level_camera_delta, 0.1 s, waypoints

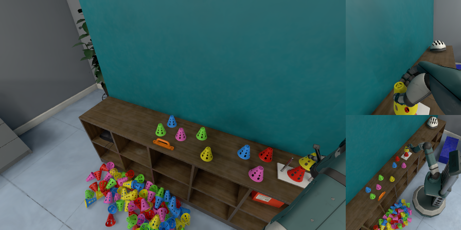R 687 637 438, 14 62 77, 98 0 -18, 29, tips 16 25 124, 21 67 125, 4 71 125. Base. Camera 834, 0 65 76, 100 0 0

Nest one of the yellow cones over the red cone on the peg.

R498568499497498501486t500506499i500496499m500497499 B500500500
